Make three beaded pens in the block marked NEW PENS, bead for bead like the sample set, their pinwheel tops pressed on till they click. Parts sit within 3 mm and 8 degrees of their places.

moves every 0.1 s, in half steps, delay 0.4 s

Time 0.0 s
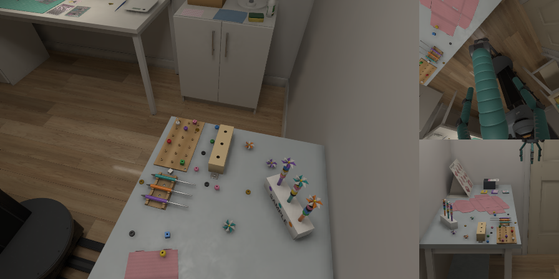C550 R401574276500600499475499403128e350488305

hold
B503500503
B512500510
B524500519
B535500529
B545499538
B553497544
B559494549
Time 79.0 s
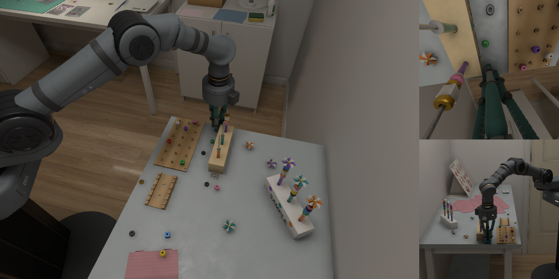C550 R508657399502600499406502465014e460560371

R500438497
R501418496
R503406491
R505400486500500500500
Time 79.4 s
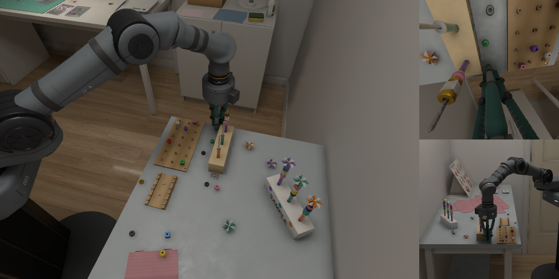C550 R508653400502600500406502465014e459558371

R509404476
R513410466
R519428457
R522452451
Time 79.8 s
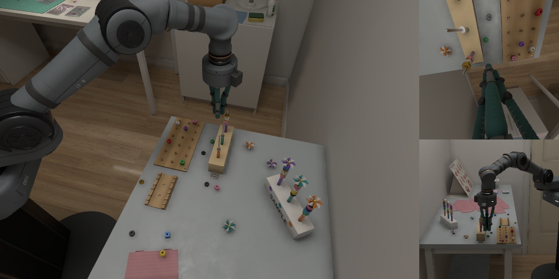C550 R509633398503600500406503465014e456551368

R520474453
R515490461
R508498480
R503500494
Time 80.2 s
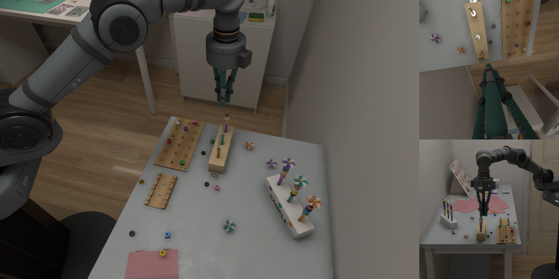C550 R512618390503600500406503465014e457549365

hold
hold
R500510503501500499500
R499518507
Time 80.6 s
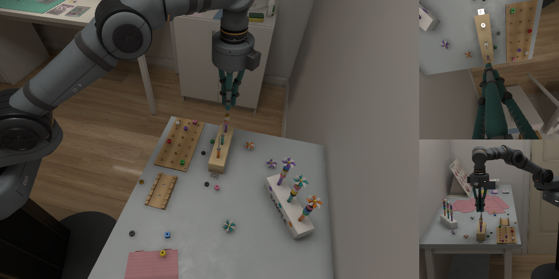C550 R515615384502600500406502466014e459550361

R499518507
R500514503
R501512499
R500514497
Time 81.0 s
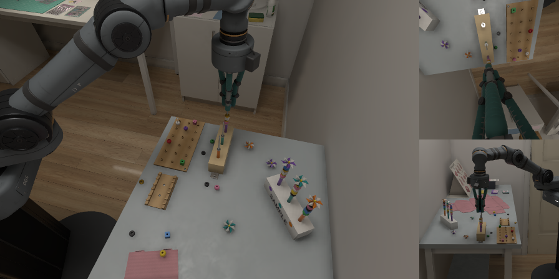C550 R515617384503600500406503466014e459549361

R501518499
R500522500
R500520500
R501514499
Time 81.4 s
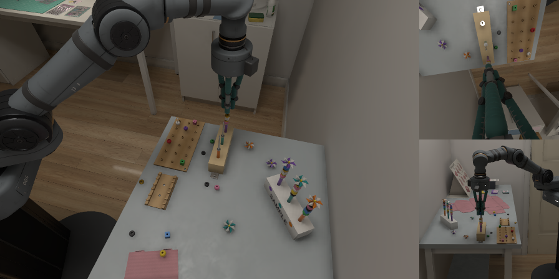C550 R515621385503600500406503466014e458549361

R500506500
hold
hold
R500500500
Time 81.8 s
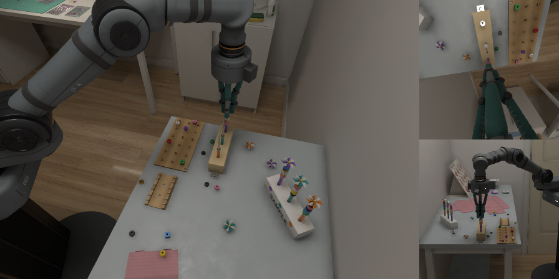C550 R515625385503600500406503466014e459549361

R500500500500500500510
hold
hold
hold
R500498500
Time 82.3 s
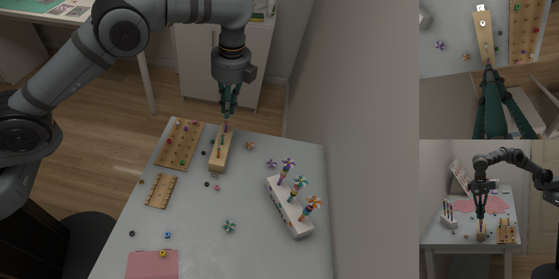C550 R515625385503600500406503466014e458549361

R499484499
R496468496
R486462489500498500500
R475466479500496500500
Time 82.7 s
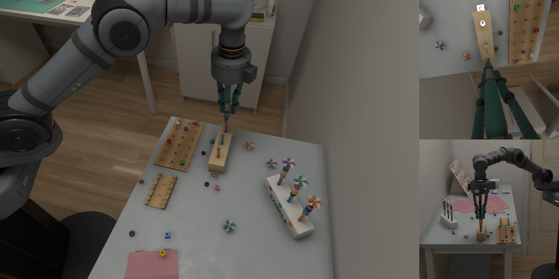C550 R515625385503600500406503466024e458549361

R470488474501494501500
R464516471500490503500
R461548468497486503500
R460572467497480503500
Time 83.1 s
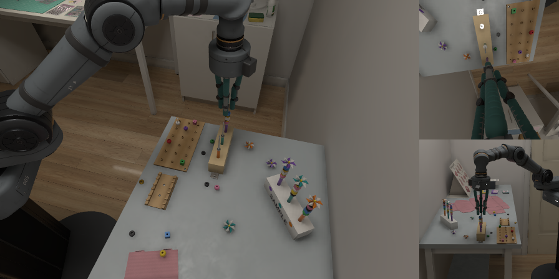C550 R512618382504600500407503464024e455543358

R464584468500478503500
R467590471500478503500e508504480
R473586477500484503500
R477580481500488503500
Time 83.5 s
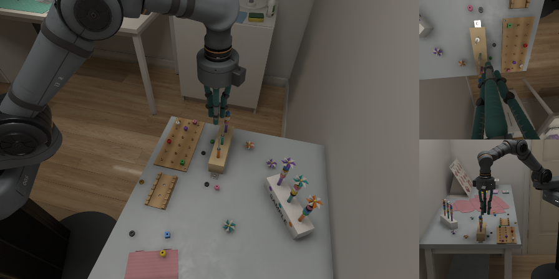C550 R504627376502600500411502454024e450536353

R484560488
R491540495
R496518499
hold
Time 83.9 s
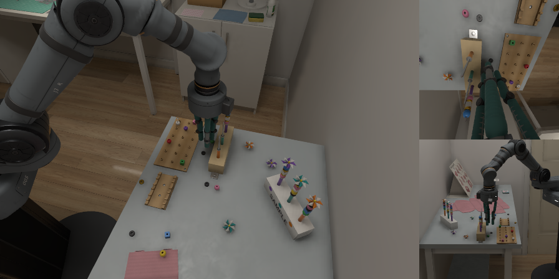C550 R498646370500600500418500443024e453539351

R500500500
hold
R500502500
R499512504
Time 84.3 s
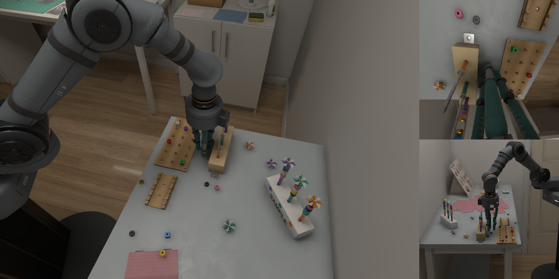C550 R497651370500600500418500442024e454540351

R499522507
R500526506
R500522503
hold
R500502500
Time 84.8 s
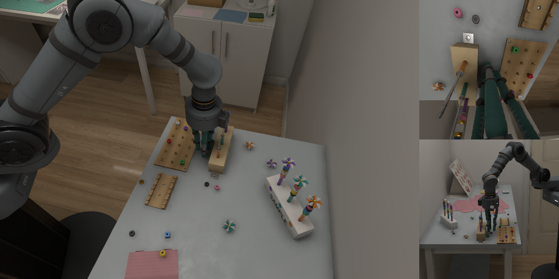C550 R496654370500600500418500442024e455542352

hold
R500500500500500500476
hold
hold
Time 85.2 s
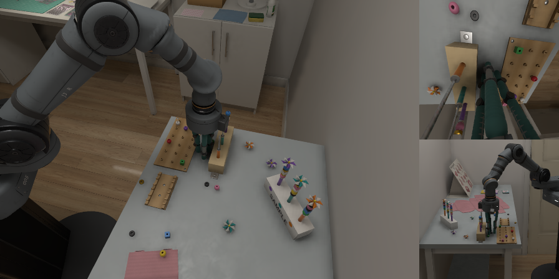C550 R496657371500600500418500442024e456543353

hold
hold
hold
hold
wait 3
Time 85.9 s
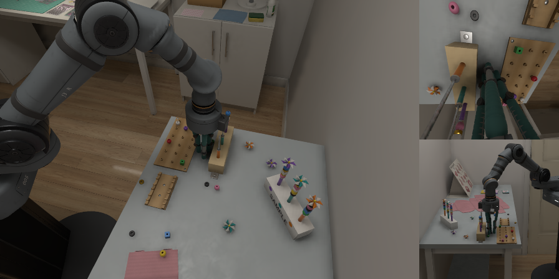C550 R496657371500600500418500442015e456543353

R500498500
R500482500
R500462500
R501436499
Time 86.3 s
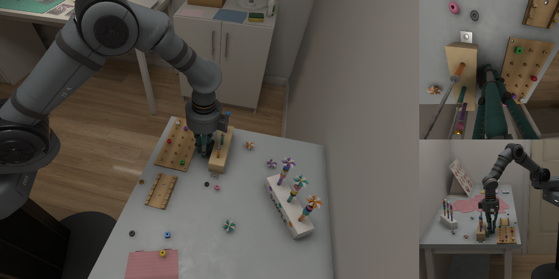C550 R496657371500600500418500442014e456543353

R503414500
R507402501
R513398501
R525400499
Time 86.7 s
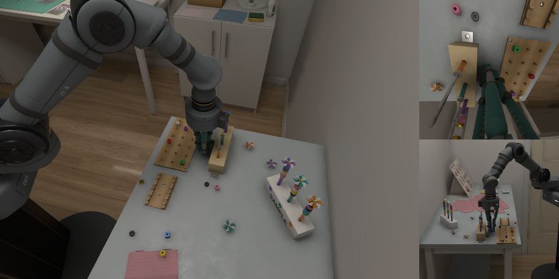C550 R496651371500600500418500442013e453539351

R534408499
R544434500
R552458500500498500500
R548484499
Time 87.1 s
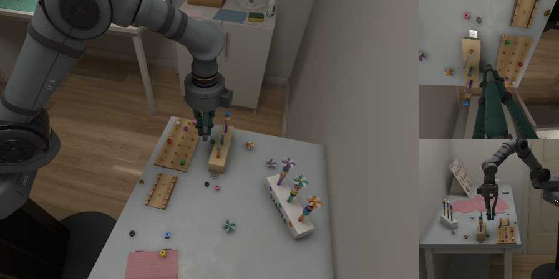C550 R499629371500600500418500442013e448533349

R540498499
R523502499
R508502500
hold
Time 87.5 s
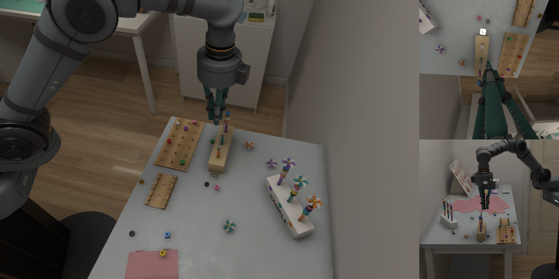C550 R507617371500600500419500442013e452537350

hold
R499506504
R497512509
R497514509
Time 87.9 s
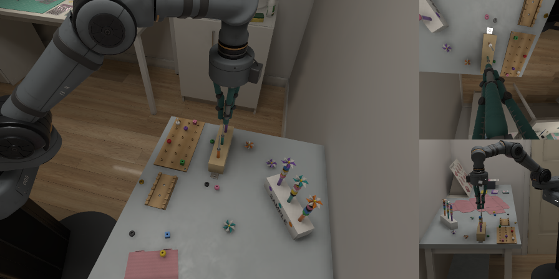C550 R512617370500600500419500442013e456541351

R499514504
R500514500
R501516499
R501528499
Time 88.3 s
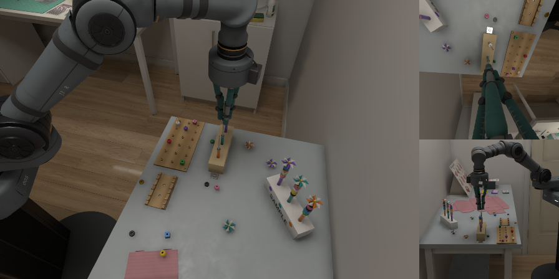C550 R512618371500600500419500442013e456542351

R500542500
R501552501
R501554501
R501542499
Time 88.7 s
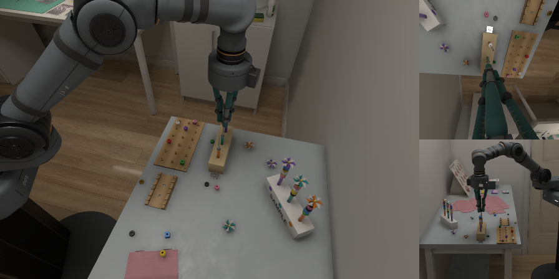C550 R512621372500600500419500442013e456542351

R501524499
R500508500
hold
R500500500
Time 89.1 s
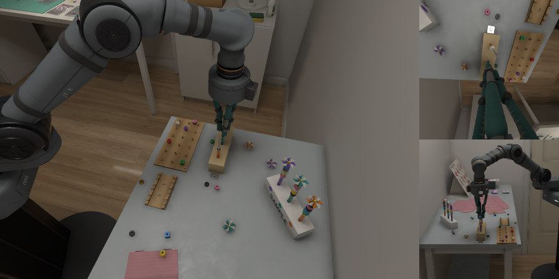C550 R512633372500600500419499442014e458545352

hold
R501500499500502500513
R500500500
hold
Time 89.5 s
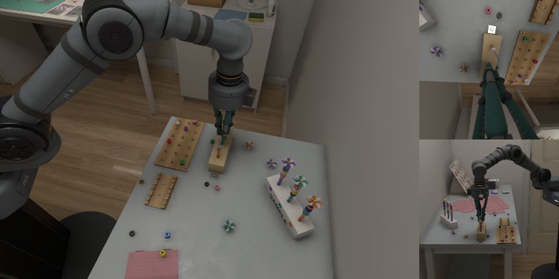C550 R512635372500600500419500442014e458545352

hold
R500496500
R500482500
R500460500
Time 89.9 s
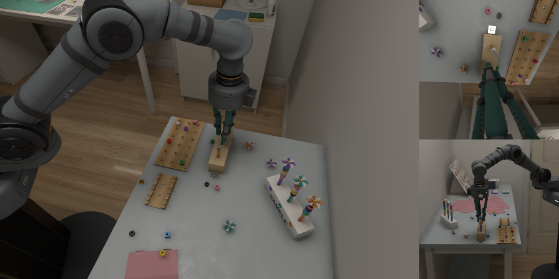C550 R512635372500600500418500442027e459545352

R499434499
R498416496
R493420487
R485438472
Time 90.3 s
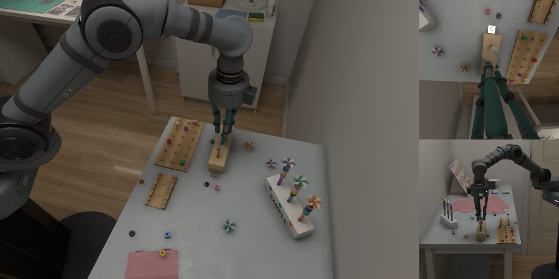C550 R512632372500600500418500442027e458544351

R476460450
R467480430
R459502416
R454520409
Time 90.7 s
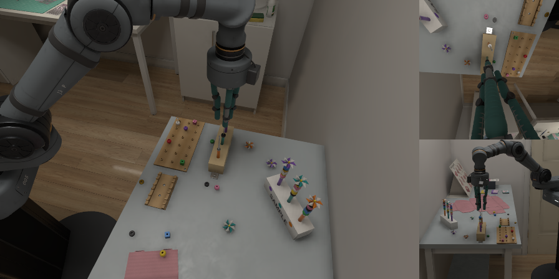C550 R511614369501600500418501442027e454538349

R455532408
R457538409
R456544410
R457546412
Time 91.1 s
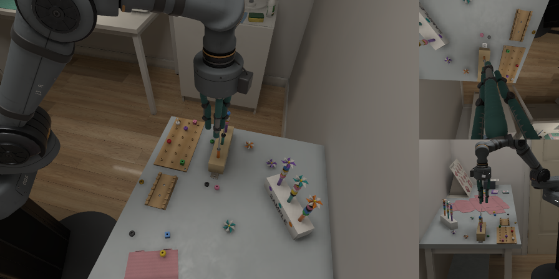C550 R502614351501600500418501442027e445528337

R458548413e483494445
R457552415
R458554413
R459554416
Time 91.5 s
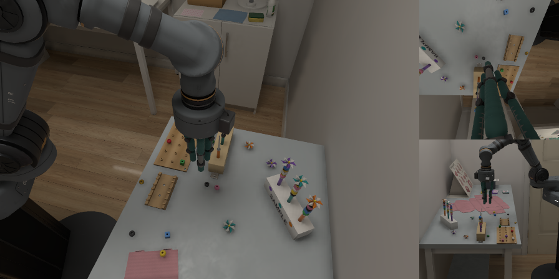C550 R493623331501600500418501442027e439524326

R460554417
R460556417
R463554423
R466550429
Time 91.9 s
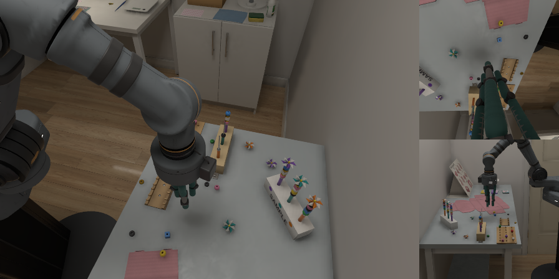C550 R484635313500600500418500442027e437524314

R473538447
R482524464
R491510483
hold
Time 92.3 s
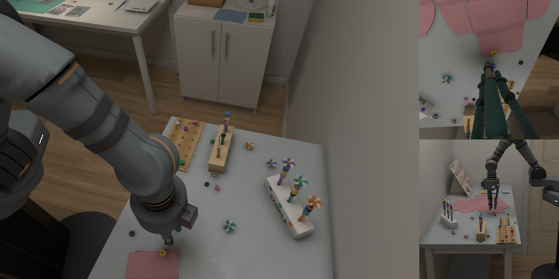C550 R476647295500600500418500442027e440527303

R501500501
hold
R500502500
R496512502
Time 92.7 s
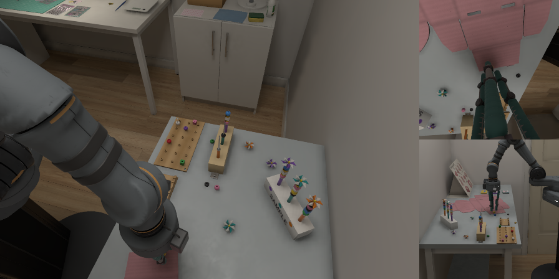C550 R473650290500600500418500442027e440528299

R493522502
R496522502
R497518500
R497510500
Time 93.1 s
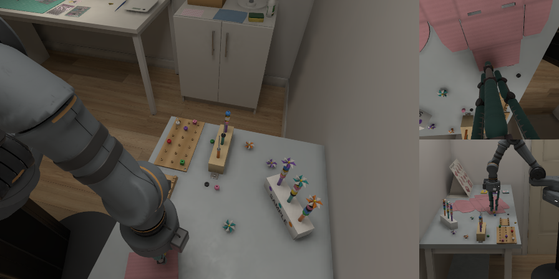C550 R473652291500600500418500442027e441528299

hold
hold
R500500500500500500474
hold
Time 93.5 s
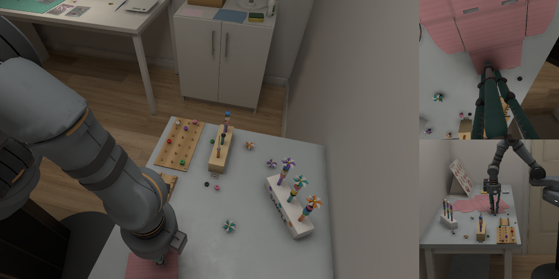C550 R472656291500600500418500442027e444530299

hold
hold
hold
hold
hold
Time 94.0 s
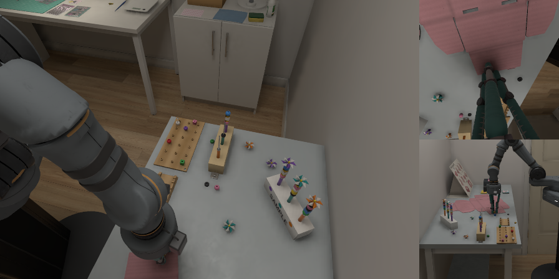C550 R472656291500600500418500442015e444530299

hold
R501498501
R503486506
R509472514
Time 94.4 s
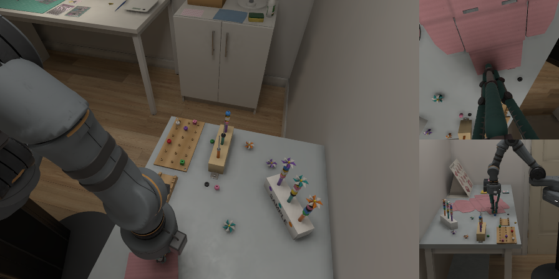C550 R472656291500600500418500442014e444530299

R518460534
R527452556
R534448571
R539446578
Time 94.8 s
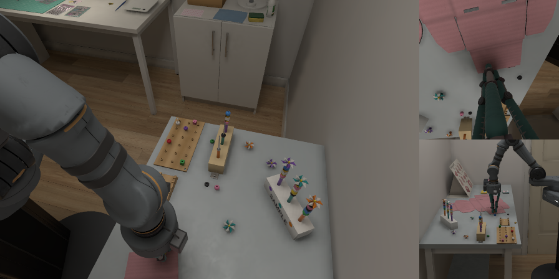C550 R473653292500600500418500442014e443529299

R541446581
R541448584
R543450585
R544450587
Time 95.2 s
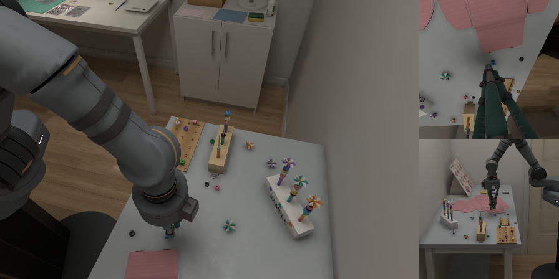C550 R480641307500600500418500442014e438525311

R544454587
R546456588
R546462588
R546464591
